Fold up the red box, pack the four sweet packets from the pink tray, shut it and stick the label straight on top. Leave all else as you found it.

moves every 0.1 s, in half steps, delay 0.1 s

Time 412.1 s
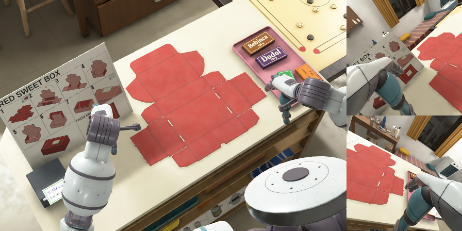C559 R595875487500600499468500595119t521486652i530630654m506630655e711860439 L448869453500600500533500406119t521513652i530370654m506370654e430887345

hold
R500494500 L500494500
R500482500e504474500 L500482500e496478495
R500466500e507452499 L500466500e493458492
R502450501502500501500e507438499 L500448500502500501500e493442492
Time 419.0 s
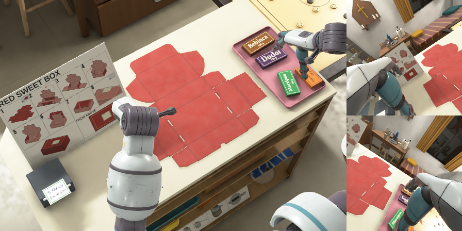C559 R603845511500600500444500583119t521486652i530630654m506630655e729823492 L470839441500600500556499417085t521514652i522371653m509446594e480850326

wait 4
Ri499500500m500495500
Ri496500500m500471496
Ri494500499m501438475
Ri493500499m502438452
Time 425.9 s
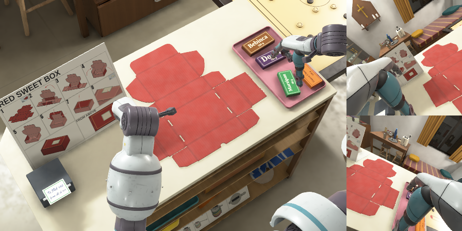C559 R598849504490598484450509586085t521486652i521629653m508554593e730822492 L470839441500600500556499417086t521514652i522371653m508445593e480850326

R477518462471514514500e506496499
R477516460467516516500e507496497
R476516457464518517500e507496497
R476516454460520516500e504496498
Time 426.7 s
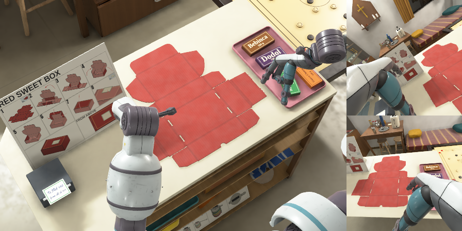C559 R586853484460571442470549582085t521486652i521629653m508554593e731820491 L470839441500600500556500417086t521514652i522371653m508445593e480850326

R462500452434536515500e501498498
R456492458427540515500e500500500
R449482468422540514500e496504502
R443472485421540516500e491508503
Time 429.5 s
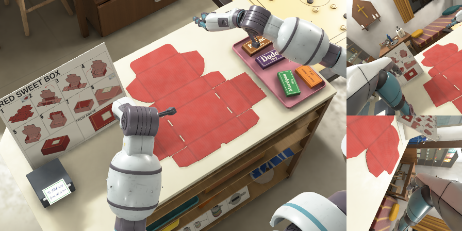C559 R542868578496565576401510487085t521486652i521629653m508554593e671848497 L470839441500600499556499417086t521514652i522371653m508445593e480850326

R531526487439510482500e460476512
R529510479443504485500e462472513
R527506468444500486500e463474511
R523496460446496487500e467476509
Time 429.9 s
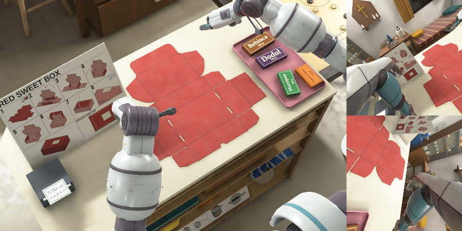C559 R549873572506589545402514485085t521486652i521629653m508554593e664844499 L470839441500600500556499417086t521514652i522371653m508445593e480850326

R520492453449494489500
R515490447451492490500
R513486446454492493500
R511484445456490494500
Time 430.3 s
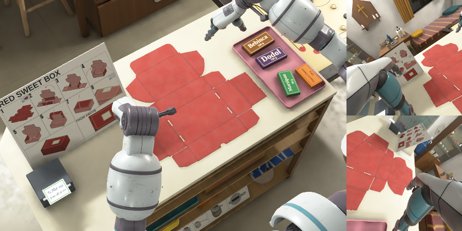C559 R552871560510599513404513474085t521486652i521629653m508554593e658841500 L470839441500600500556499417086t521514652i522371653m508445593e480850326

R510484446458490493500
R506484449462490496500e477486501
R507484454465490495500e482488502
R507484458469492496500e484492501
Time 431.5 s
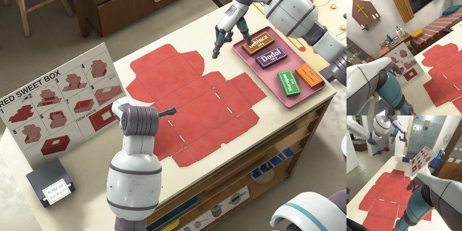C559 R556863537516593466410500456085t521486652i521629653m508554593e651838500 L470839441500600500556499417086t521514652i522371653m508445593e480850326

hold
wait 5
R498502499t500503501i500490502 L515506503t500497501i500510502
R496504499t500506501i500487502 L532514507502500501500t500494501i500513502
R494508498t500509501i500486501 L556524514503500502500t500491501i500514501
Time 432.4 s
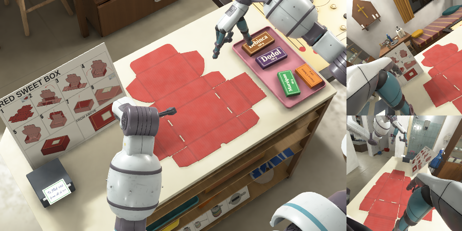C559 R556863537516593466410500456081t522488652i521623654m508554593e651838500 L471840441500600500556499417081t522512652i522377654m508445593e480851326

R494508498t500510500i500489500 L577532519505500503500t500490500i500511500
R492510497t500510500i500490500 L589536522505500503500t500490500i500511500
R492512497t500510500i500490497 L592538522505500503500t500490500i500511497
R489512498t500510500i501489491 L589538522505500503500t500490500i501511491
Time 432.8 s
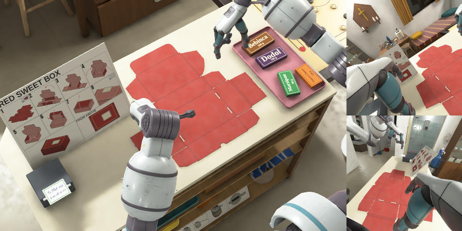C559 R555865537516593466410500456060t522501653i522608654m508554593e649839499 L486846445498600503556504417060t522499653i522393654m508445593e485858329

R489512498t500510500 L589540522505500503500t500490500i500506492
R489510498t500510495i501496492 L590540521t500490495i501503492
R492512497t501511487i500498494 L590538521503500502500t501489487i500502494
R492512497t502508495i500497499 L592538522505502503500t502492495i501503499m500500499
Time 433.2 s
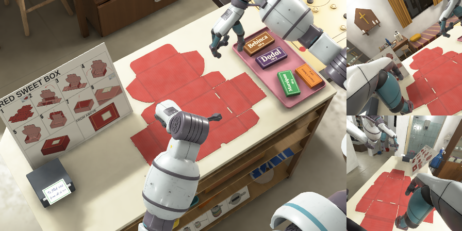C559 R552867536516593466410500456041t522514651i523597644m508554593e648839499 L505854449496600506556507418042t522486651i523403644m508445593e491866335

R492512497500498500500t500511503i502488496m501500497 L592538522505502503500t500489503i502512496m500500497
R491510499t500498502i500500499m501500500 L589538522506500502500t500502502i500500499m500501500
R489510498500500500500t500500493i500503500m500500501 L589538522506500502500t500500493i500497500m500500501
R489512498t500505495i500498500m500500499 L590540521505500503500t500495495i500502500m500500499
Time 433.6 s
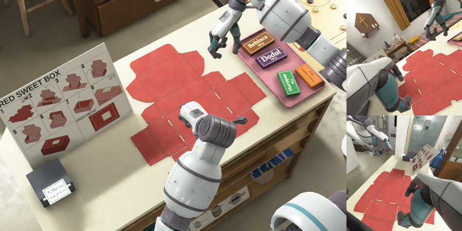C559 R551870536517593466410500456031t523521648i524592641m509554592e646840498 L523862454494599510556512418032t523479648i524408641m508446592e499875341

R492514497t500514496i502487496m500499496 L590538521505500503500t500485496i502513496m500501496e541534536
R492516497t500497498i500503499m500500501 L586542523505500503500t500503498i500497499m500500501
R488522496t500495499i499505501m500500502 L579546523t500505499i499495501m500500502
R483536493t500491497i499510502m500501503 L565554523502502501500t500509497i498490502m500499503
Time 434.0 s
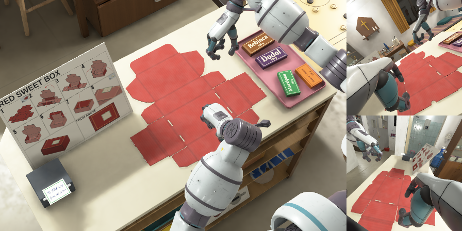C559 R549873535516593466410500456025t523526642i524590640m509554591e644841497 L541870458491599513556516418025t523474642i524410640m508446591e508882348

R478548492 L550560522502500501500
R474564489 L536568522e528522490
R471570490 L526574523e523518484
R471576490 L520576524e520518482
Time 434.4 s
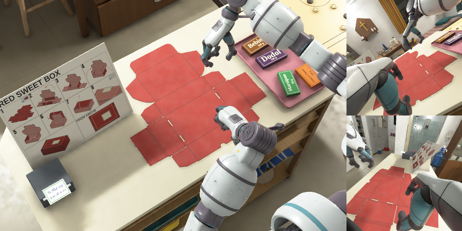C559 R544883534517593466410500456035t523520640i524596641m509555593e640843495 L550883463490599514556517419034t523479640i523404641m508445593e515887348

R471572490 L520572524e522518486
R478558492 L516556519e518514488
R486536495 L511538512e511508491
R494518498 L505520503e504504491
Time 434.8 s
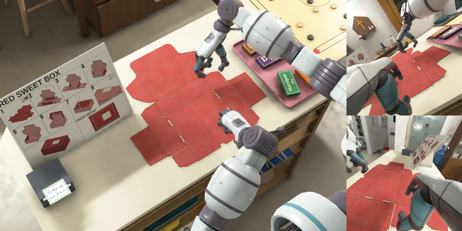C559 R539896532517592466410500456035t523520639i524596641m509555593e634845492 L554896467490599514556517419035t523479639i523404641m508445593e519890346

R497506498 L502508501e500502493
Le498502496
hold
hold
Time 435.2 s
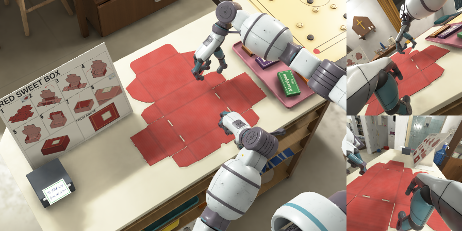C559 R539898532517593466410500456035t523520639i524596641m509555593e634845491 L554897468490599514555517419035t523479639i523404641m508445593e519890346

Re506492509
Re512480518
Re517472524
Re517470524
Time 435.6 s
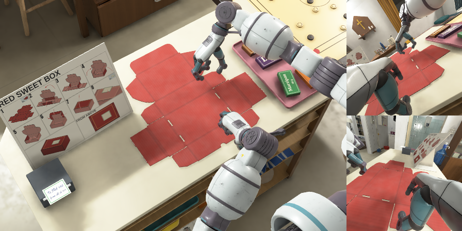C559 R539898532517593467410500456035t523520639i524596641m509555593e636842494 L554897468490599514555517419035t523479639i523404641m508445593e519890346

Re514468522
R500500500e514466522
Re510464521
Re510464521
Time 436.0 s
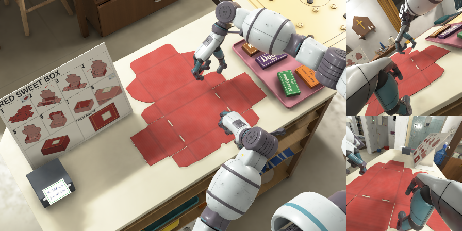C559 R538898531517593467410500456035t523520639i524596641m509555593e639835498 L554898467490599514555517419035t523479639i523404641m508445593e519890346

Re508462517
Re505462518
Re503464517
Re500464514
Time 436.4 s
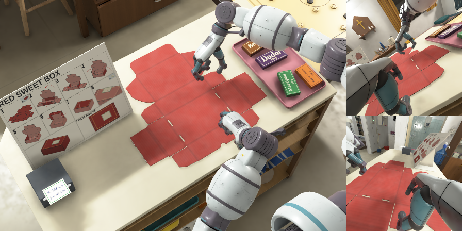C559 R539898532517593467410500456035t523520639i524596641m509555593e640827502 L554897467490599514555517419035t523479639i523404641m508445593e519890346

R501500498e497462515
Re495460514
Re495462511
Re490462508
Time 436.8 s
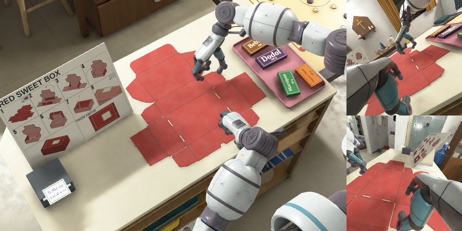C559 R539898531517593466410500456035t523520639i524596641m509555593e640820504 L554897468490599514555517419035t523479639i523404641m508445593e519890346

R499498502500500500500e491468506
Re492478504
hold
hold
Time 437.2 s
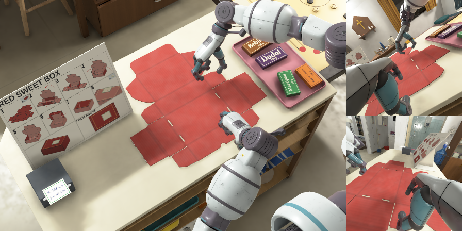C559 R539898532517593467410500456035t523520639i524596641m509555593e639815505 L554897468490599514555517419035t523479639i523404641m508445593e519890346

hold
hold
R501520503 L501506503
R500538507 L498512506
R501548506 L497516508
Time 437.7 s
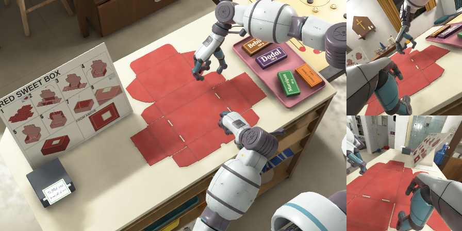C559 R539900532517593466410500456035t523520639i524596641m509555593e637818503 L554898468490599514555517419035t523479639i523404641m508445593e519890346

R499540504 L497514508
R500530500 L499510504
R501526498i499500500
R501526498 L499502502
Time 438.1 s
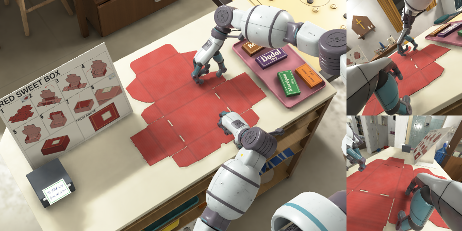C559 R539905533516593467410500456035t525520639i524596640m509555593e634821502 L554900469490599514555517419035t523479639i523404641m508445593e520890345

Rt498500501
R501526498498500499500
Rt497500501
Ri498500502
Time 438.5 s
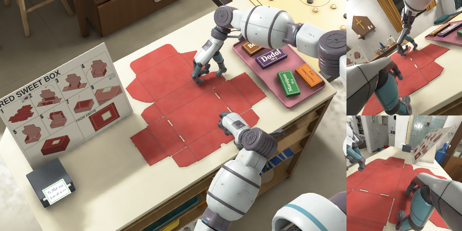C559 R539905533517593467410500455035t525520638i524596640m509555593e633821501 L554901469490599514555517419035t523479639i523404641m508445593e520890345

hold
Rt496501502 L497500505
L494500508
hold
L495502507
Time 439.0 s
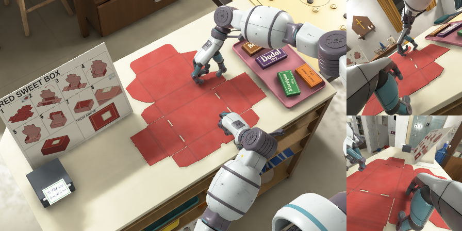C559 R538905533517593467410500456035t524519639i523595640m509555593e633821501 L554900469490599514555517419035t523479639i523404641m508445593e519890346

Ri499502502
Rt496502502
Ri498502502
Rt495502502 L497504505
L495508507
Rt495502501i498502501 L494516508
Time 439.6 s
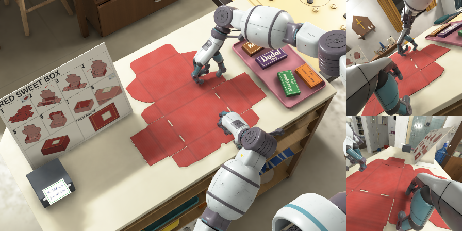C559 R538905533517593467410500456035t524520639i523595641m509555593e633821502 L554901469490599514555517419035t523479639i523404641m508445593e519890345

Ri498503501 L493520510
L492522512
L491516513
L492510512
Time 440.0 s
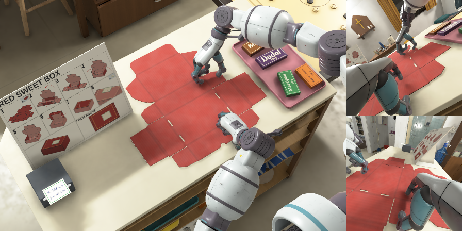C559 R539905533517593467410500456034t524520639i523596641m509555593e633821502 L553904471490599514555517419035t523479639i523404641m508445593e520891345

L491506513
L490506515
Rt494502501 L488506518
L489506516
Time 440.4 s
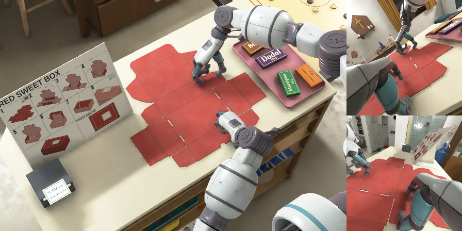C559 R539905533517593467410500456034t524520639i523596641m509555593e633821502 L551904473490599514555517419036t523481639i523404641m508445593e520890346

L491506513t500499500
L490506510
Lt500496499
Rt495501500
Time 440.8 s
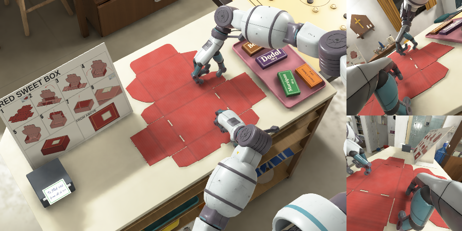C559 R539905533517593467410501456034t523521639i523596641m509555593e634821502 L551904473491599513555516418038t523482640i523404641m508445593e520890347

L493508510
Lt500495498
Lt500494498
L493506510503500502500
L494504508505500503500t501494498
L495500507508500503500
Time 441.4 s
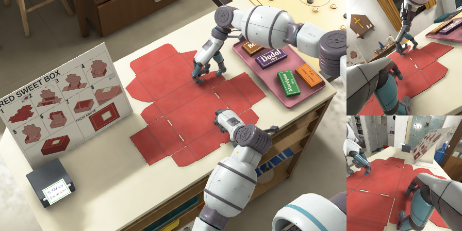C559 R538905533516593467410500456034t523521639i523596641m509555593e634821502 L551904473490599514555517418036t522481640i523404641m508445593e520890346

L498496503509500504500
L498492503512500508500t502494497
L499490502515500510500
Ri499502501 L499486502516500511500
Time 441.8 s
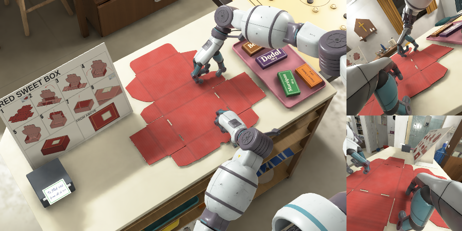C559 R538905533516593467410500456034t523521639i523596641m509555593e634821502 L551903473486597520554524419035t522480639i523404641m508445593e520891343

L499482502520500514500
L499472504520500514500e496500485
L498460506519500511500e493498493
L494444513516500509500e492494509
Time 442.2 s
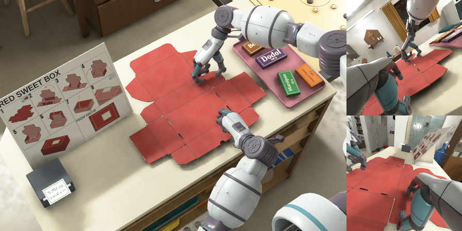C559 R538905533516593467410500456034t523521638i523597640m509555593e634821502 L551897472478592532551539423034t523478638i523404641m508445593e519891340

Ri499501502 L490440515510500507500e491494520
L486436520t501498500e489490534
L484438523e489488541
L482434526t501499501e490486546
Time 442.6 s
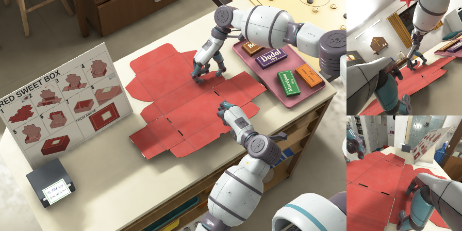C559 R538905533516593467410500456035t523521638i523596641m509555593e634821502 L550885475475589537550545426034t524478638i523404641m508445593e517889345

L481438528e489486548
L478440531e488484553
L475444536497500498500e487480557
L473448540495500497500e488478560
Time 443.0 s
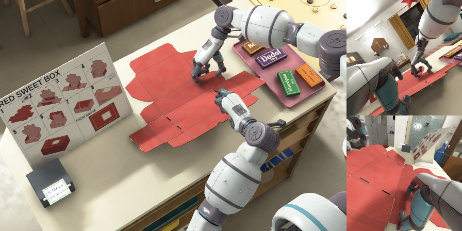C559 R538905533516593467410500456035t523520638i523596641m509555593e634821502 L546872480475589537550545426034t524479639i523404641m508445593e515886355

L472450541495500497500t500499500e488474560
L476460535495500497500
L481470528
L489486516
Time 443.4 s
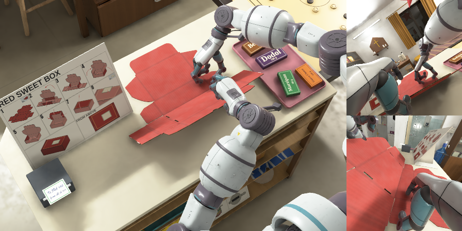C559 R538905533516593467410500456035t523520638i523596641m509555593e634821502 L542862487477591534551541424035t524479639i523404641m508445593e513882365

Rt496502501 L494494508t499499500
hold
hold
hold
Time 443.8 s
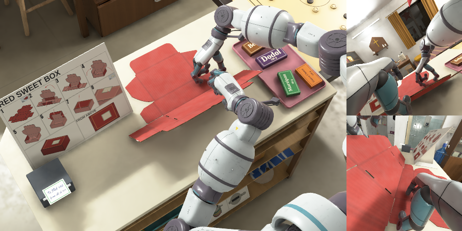C559 R538905533516593467410500456035t523520639i523596641m509555593e634821502 L541861488477591534551541424035t523479639i523404641m508445593e513881366

Lt500500499
Rt496502500 Lt500501500
L497508505
hold
